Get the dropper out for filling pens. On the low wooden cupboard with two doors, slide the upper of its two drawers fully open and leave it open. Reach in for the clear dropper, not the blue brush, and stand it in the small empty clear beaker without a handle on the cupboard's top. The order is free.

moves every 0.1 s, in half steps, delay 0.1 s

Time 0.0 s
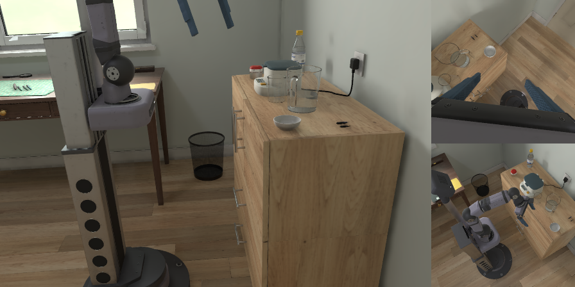C523 R498528533531591472423506437128e406487565

hold
R500504500
R500516500e500516500
R500530500e500532500
R500540500e500540500
R500550500e497542501
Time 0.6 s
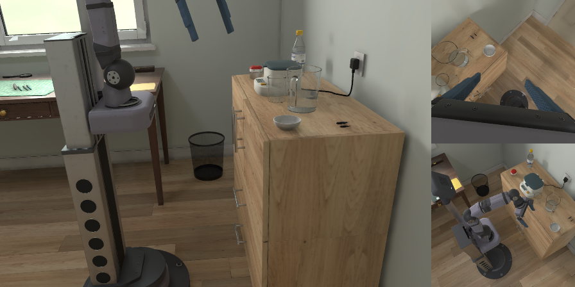C523 R498533533531591472423507437128e405490565

R500550500e497542501
R500542500e500540500
R500538500e500540500
R500540500e500540500
R500538500e500540500
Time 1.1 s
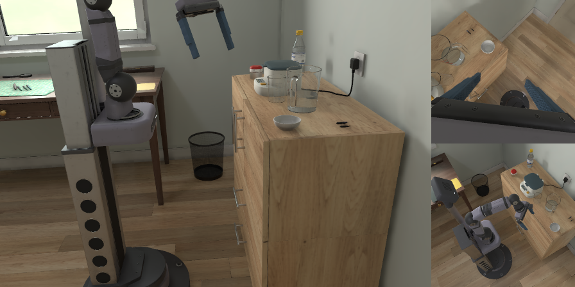C523 R498545532531591472423506437128e405502565

R500538500e500540500
R500540500e500540500
R500540500e500540500
R500534500e503540499
R500518500e504532500
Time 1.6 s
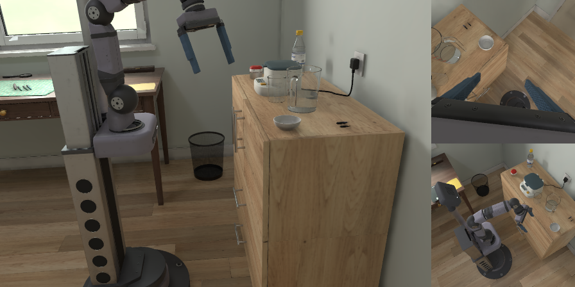C523 R498556532531591472423506437128e405513565

R500506500
hold
hold
hold
hold
R514522512501502498460
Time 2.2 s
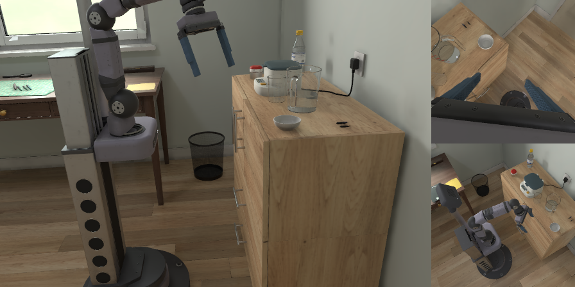C523 R498558532531591472423506437128e406517565

R530548524501504498460
R539568533500506496460
R538580540501508494460
R527586545501508494460
R516592548502508492477
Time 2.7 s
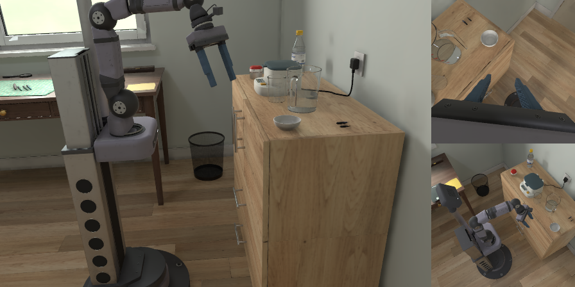C523 R506572539532590471420509440054e408517564

R502592548502510492500
R493592548502510492500
R488592546503510490500
R484592546503510490500
R482590545503512490500
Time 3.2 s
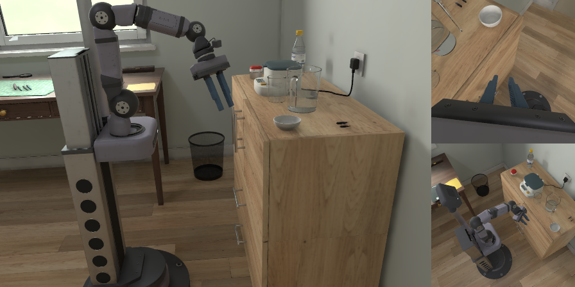C523 R507597553536588469416516448031e408517562

R480590544505512491500
R480590544505512491500
R480590544505512491500
R484586541505510491500
R483580538505510491500
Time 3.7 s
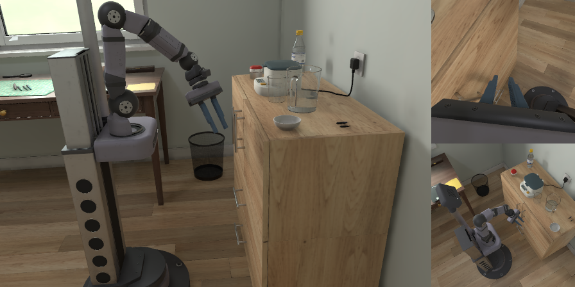C523 R502623565540585467413525458031e417516564

R484576537505512491500
R486572536503512490500
R487572534503512490500
R489572535505512489500
R490574538505512489500
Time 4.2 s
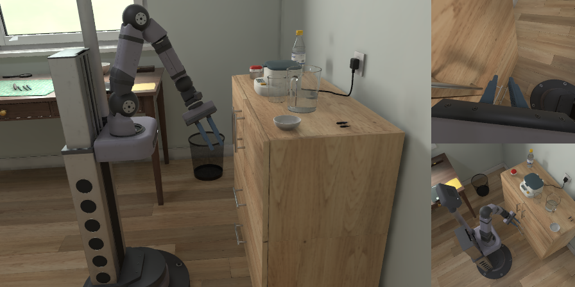C523 R497644575544583465412533467031e434520577

R493578541505512489500
R498584544506512488500
R503590547506514488500
R510590550506512488500
R515588550505510489500
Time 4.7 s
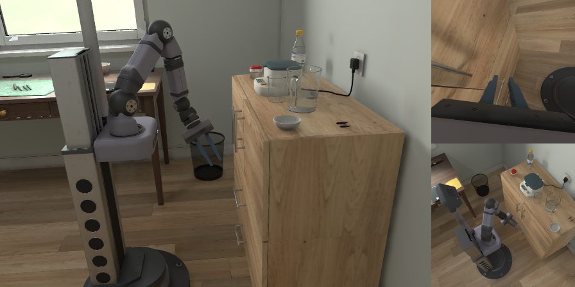C523 R496667587549579463413544479031e449537601

R518588552506510492500
R523588552506508492500
R527584552505508491500
R527582552505506491500
R527574548505506494500
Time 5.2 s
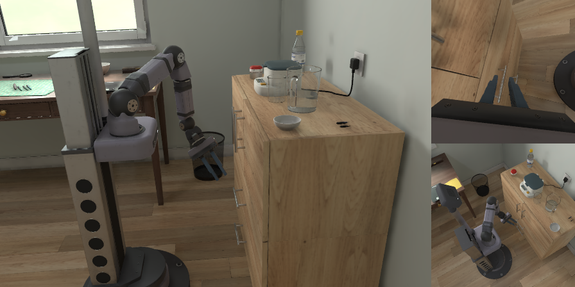C523 R501689600552576461415552488031e456563618

R527564540504504496500
R521550533503502495500
R514536525502502496500
R509518513
hold
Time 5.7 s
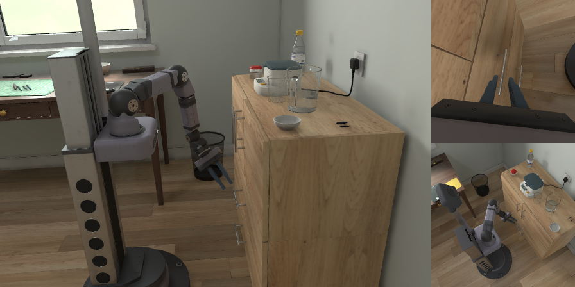C523 R508708612554574460418557494031e457582624

hold
hold
R516520490
R532540481
R537550476
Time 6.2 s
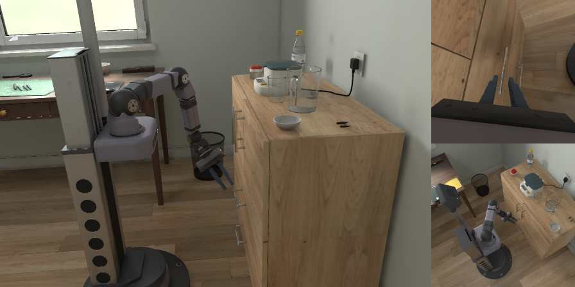C523 R509709612555574461418557494031e459584623

R536546478
R528538480
R521528486
R512514495
hold
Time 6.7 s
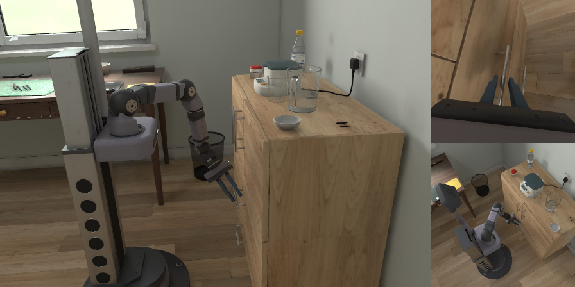C523 R518721606554574461418557494031e465595618

hold
R500500500501500498469
hold
hold
hold
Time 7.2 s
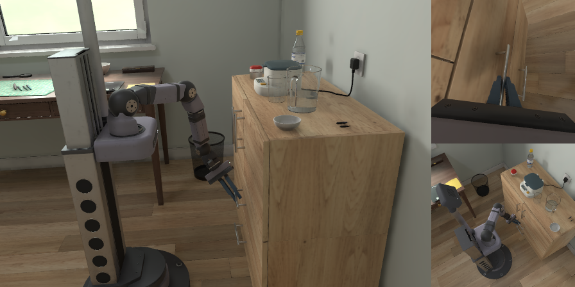C523 R519722606555574461419558495013e465596618

R494500499
R476500499
R450500497
R413500494
R387500492
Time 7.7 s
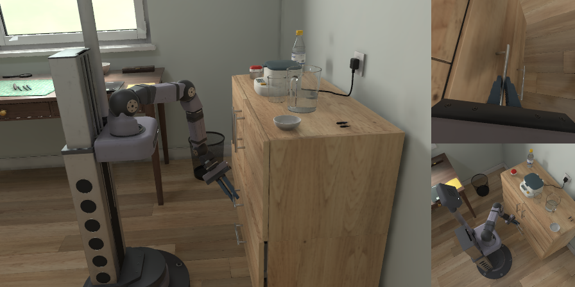C523 R516722606555574461419558495012e464595619

R378500492
R379498490
R381498491
R381498491
R381498491
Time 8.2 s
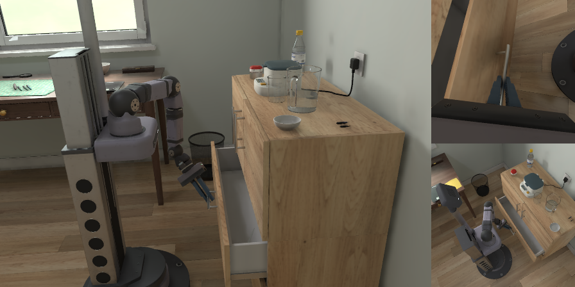C523 R484722604555574462419558495012e447593630

R384498490
R384498490
R388496490
R399496491
R416496493
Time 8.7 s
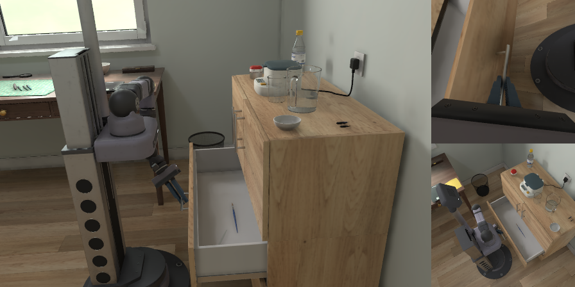C523 R458722602555574462419558495012e419594638

R434496493
R445496494
R454496494
R460496495
R473496495
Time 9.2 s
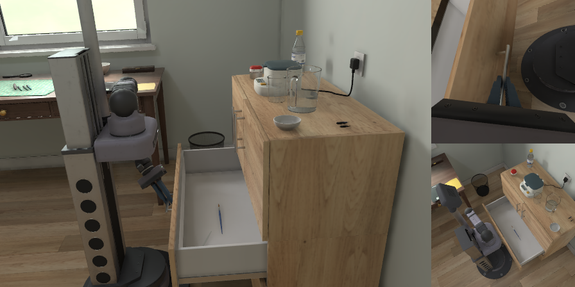C523 R441722601555574461418558495012e401594637

hold
hold
hold
R486498497499500502522
hold
hold
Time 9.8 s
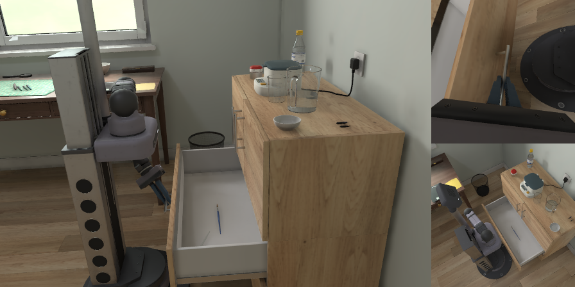C523 R440722601555574461418558495012e398594636

hold
R498492504
R485470512
R472446524499502502500
R468426533499506506500
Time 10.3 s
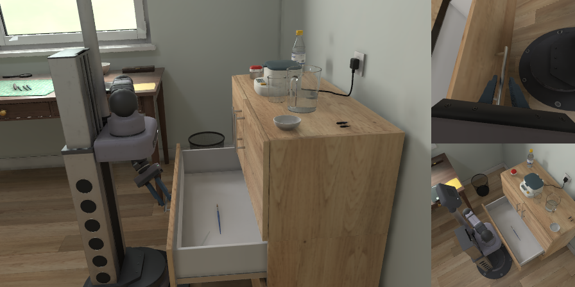C523 R436719602554575461418557495034e396590636

R472416537498510513500
R485414537496512521500
R502420535494516524500
R523428530494520529500
R541436521495522531500
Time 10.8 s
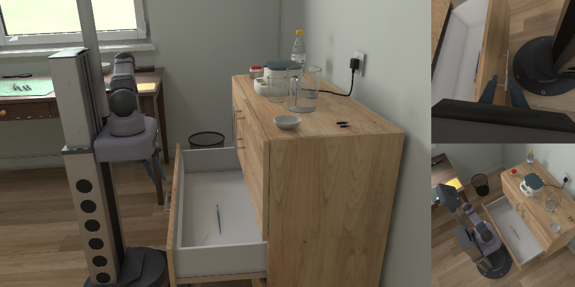C523 R431697612539581455410544502034e405564632

R556450508495518527500
R564464494496514521500
R570478473497510514500
R574488452497506510500
R572498433498504508500
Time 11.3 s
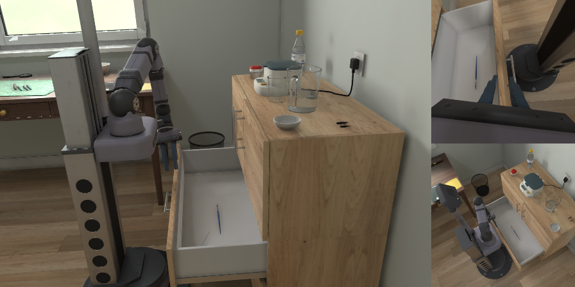C523 R447684612512585449404523516034e431552625

R567508422498504508500
R558518417499506506500
R550528411499506506500
R542536409498504508500
R536544411498504508500
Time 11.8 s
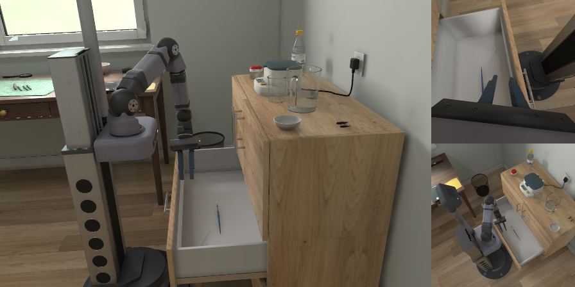C523 R464687590501585447403515522034e453553614

R528552413496504507500
R525558416499506506500
R522562417499506506500
R520562416499504506500
R517564417499504506500
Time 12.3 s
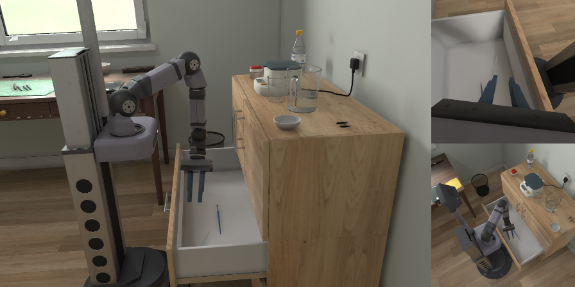C523 R473702566491584446404507527034e474566601

R517564421499504506500
R516558429497502505500
R513548439498502504500
R511538452498502504500
R507528468
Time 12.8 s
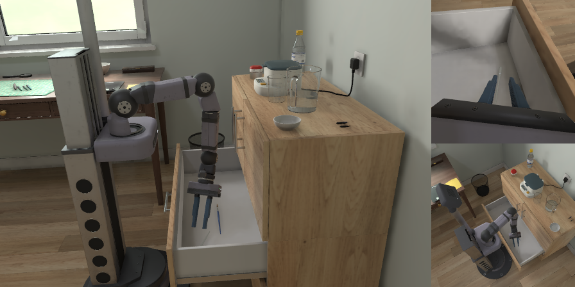C523 R477717545483582446405501531034e486583583

R504514484500500500500
hold
hold
hold
hold
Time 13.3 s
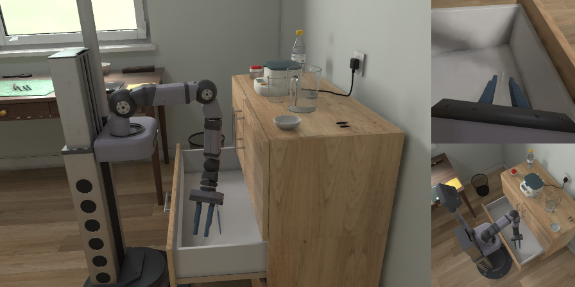C523 R478721540482582446405500532034e488587578

R496520489500500500493
R492542476
R489548472
R492544476
R495534479
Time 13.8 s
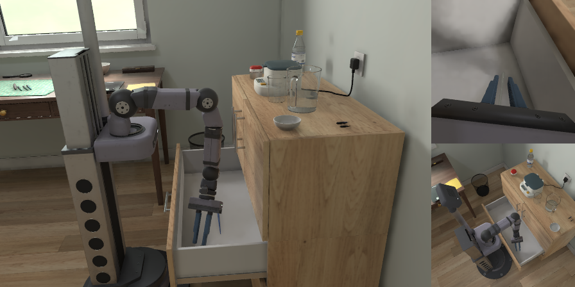C523 R477728536481582446405500532027e488594575

R497524485
R499512493
R500500500
hold
hold
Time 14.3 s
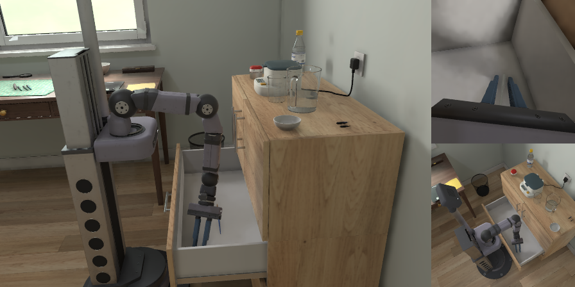C523 R476733533482582446405500532027e488599572

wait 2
R500500500500500500497
hold
R500500500500500500497
hold
R500500500500500500497
hold
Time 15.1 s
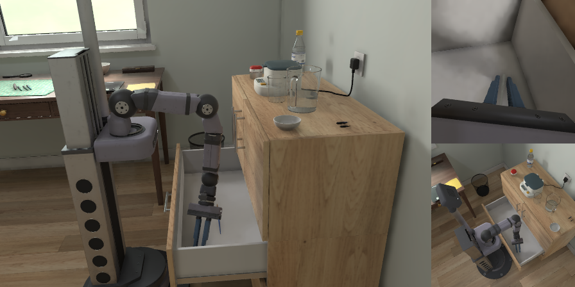C523 R476733533482582446405500532021e488599572

R500500500500500500497
hold
R500500500500500500497
hold
R500500500500500500497
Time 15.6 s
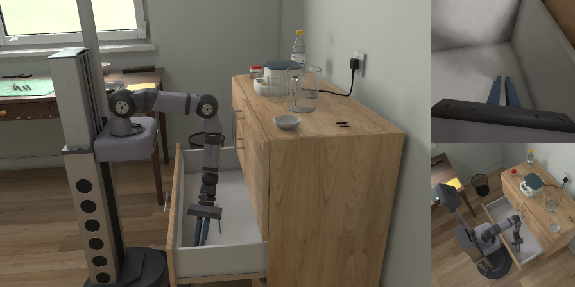C523 R476733533482582446405500532013e488599572

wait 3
R504472504500498500500
R511440510499496497496
R523418516496490494508
R531408518495482493500
R537404519494478490500
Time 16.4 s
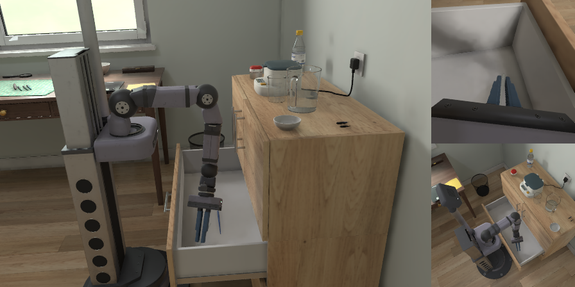C523 R479722535486582444404503528012e488588575

R540402518492476489500
R540400518490476488500
R541402521488474487500
R538402522488474487500
R536400523488474487500
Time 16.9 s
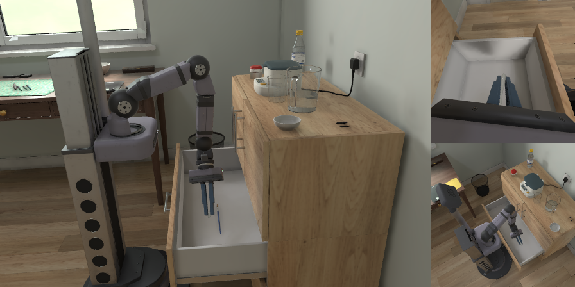C523 R488697540506579439401513507012e480563584

R534398522487474487500
R531398523486476488500
R530396524486476488500
R528396523486478488500
R528394523486478488500
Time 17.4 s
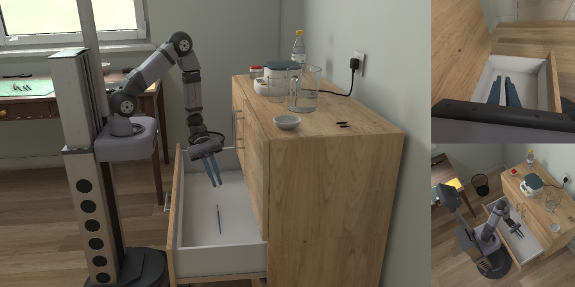C523 R498666548533568435406525478012e465542589

R528396523486478488500
R526396524486478488500
R526396524485480490500
R529394526483480489500
R531396527484480487500
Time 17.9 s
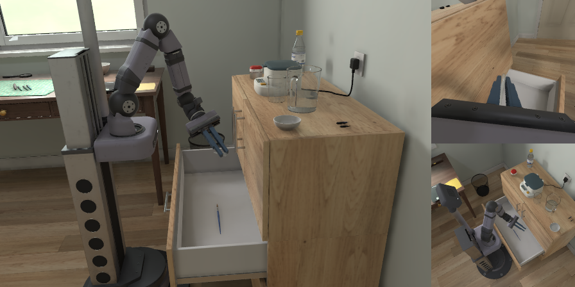C523 R505637555554556436416531456012e445526585

R531396527484480487500
R534396526484480487500
R537398528484480487500
R541400530481482488500
R542400528482482486500
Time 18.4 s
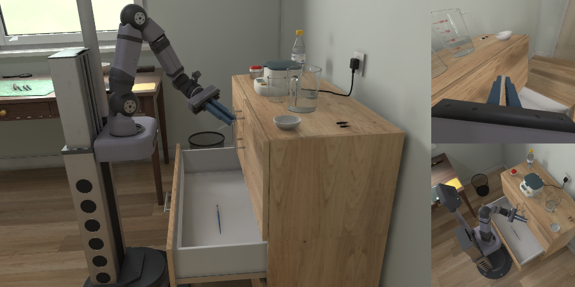C523 R514608562571539441430532436012e429519575

R544400529482482486500
R545402527482482486500
R551402528482482486500
R552406526484484487500
R553408529482484486500
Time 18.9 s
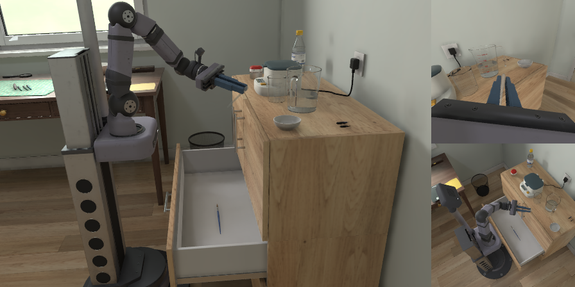C523 R526580570584521449445527421012e422517569

R557408529482484486500
R562412527482484486500
R569418528482484486500
R577426530481484484500
R585440532478484482500
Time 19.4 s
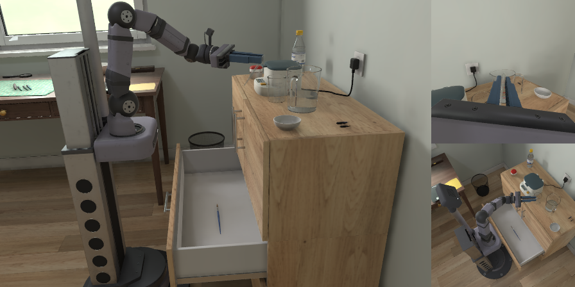C523 R543555578592502460460518410012e423517569

R589456532478482482500
R587476531478482482500
R577490525480486483500
R562500520485488486500
R546504515489490490500
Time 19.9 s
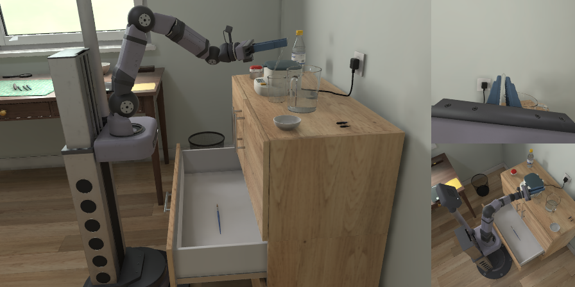C523 R564545585595482473474506404012e438521575

R523504507494494495500
R505502503
hold
hold
R494524504
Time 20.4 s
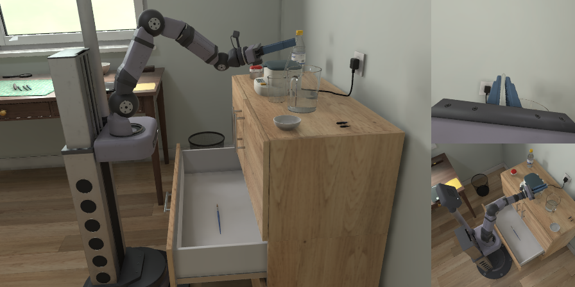C523 R572545588595474480480500402012e445524576

R486548506
R480562508
R478568507
R480564508
R483554507
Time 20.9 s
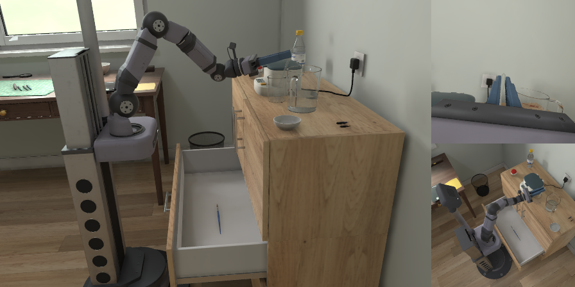C523 R568558589595474480480500402012e448526579

R487542504500502500500
R492528503
R496516503
hold
hold
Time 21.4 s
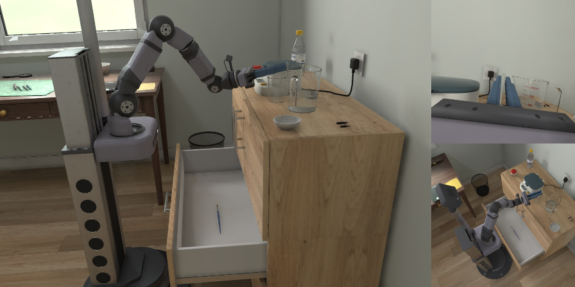C523 R565568591594474480479500402012e452530583

hold
R500498500500500500538
hold
hold
hold
R487498503
